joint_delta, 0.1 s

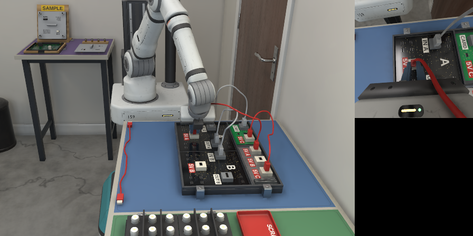R joints -18 35 101 12 75 -164, 459 181 875, -54 3 -84, 6 100 0, 12. Torso joints 430. Base. Camera 1543 -25 1460, -89 12 -44, 12 99 2

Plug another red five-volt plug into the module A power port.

R500499499500502500518 B500500500
